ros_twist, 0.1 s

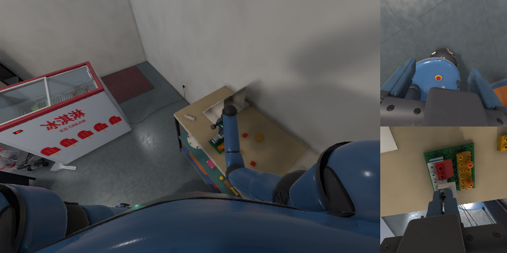R 510 -269 980, 0 0 -100, -87 -50 0, 9. L 121 452 652, 0 0 -100, 98 -18 0, 94. Base. Camera 99 -8 1732, 54 -6 -84, -11 -99 0

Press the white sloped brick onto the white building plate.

right_twist: {linear: {x: 0.000, y: 0.000, z: 0.000}, angular: {x: 0.00, y: 0.00, z: 0.00}}
right_gripper: {position: 0.000}
left_twist: {linear: {x: 0.000, y: 0.000, z: 0.000}, angular: {x: 0.00, y: 0.00, z: 0.00}}
left_gripper: {position: 0.094}
cmd_vel: {linear: {x: 0.000, y: 0.000}, angular: {z: 0.00}}
